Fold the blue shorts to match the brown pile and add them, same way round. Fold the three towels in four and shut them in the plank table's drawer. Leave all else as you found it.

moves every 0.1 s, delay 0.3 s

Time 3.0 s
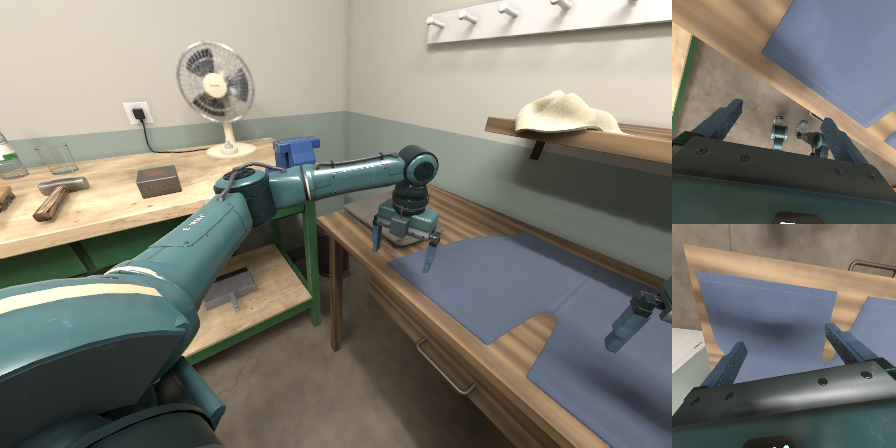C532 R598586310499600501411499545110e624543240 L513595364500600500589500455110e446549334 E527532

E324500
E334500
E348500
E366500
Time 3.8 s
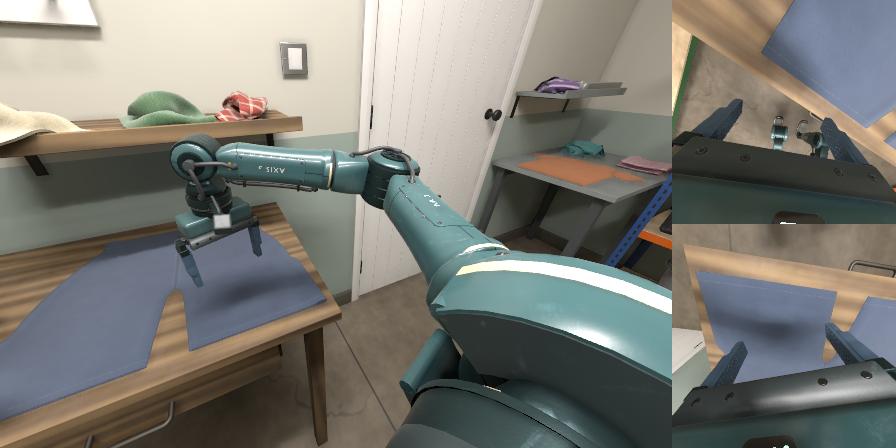C532 R435586335499600499441499419110e507543349 L368595260500600500559500581110e386549188 E446532

hold
hold
hold
hold
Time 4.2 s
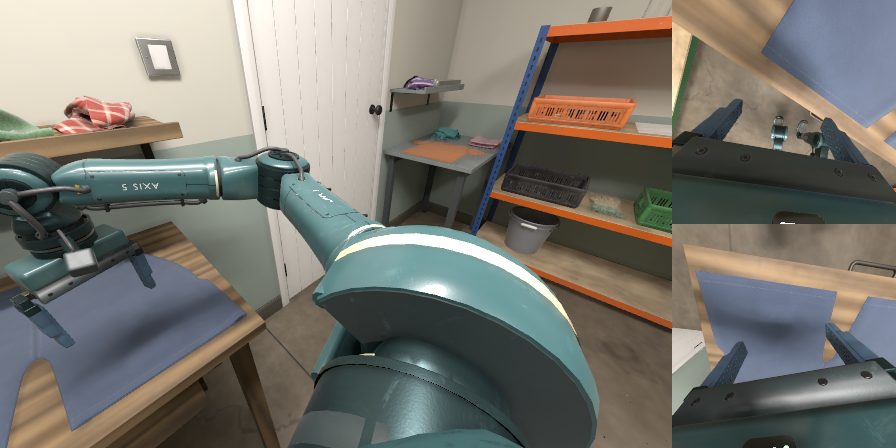C532 R410586315499600499463499407110e477543347 L364595226500600500537500593110e399549161 E432532

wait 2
E505499
E524494
E556487
E591480
E619474
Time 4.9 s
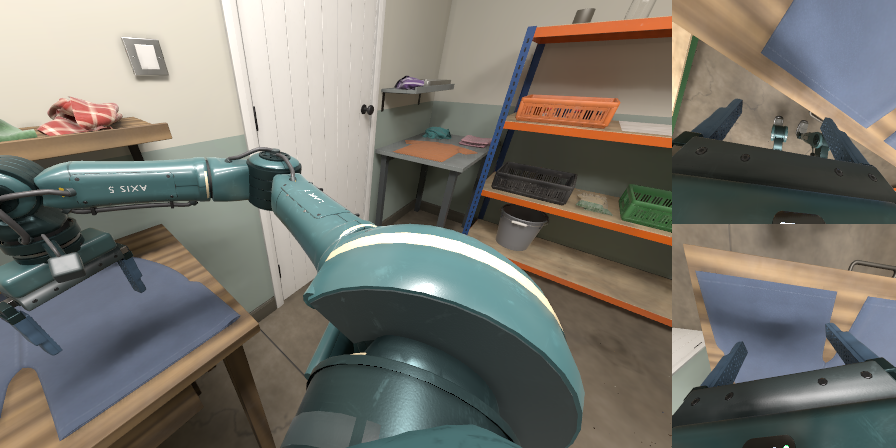C532 R410586315499600499463499407110e477543347 L364595226500600500537500593110e399549161 E432531

E633471
E632471
E615474
E585481
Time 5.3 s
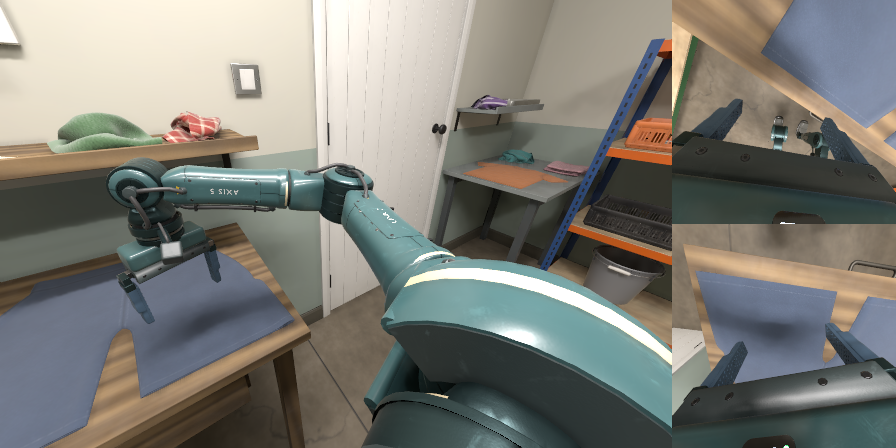C527 R449588342499600500432499427110e523545348 L373597276500600500568500573110e382551203 E453527

hold
hold
hold
hold
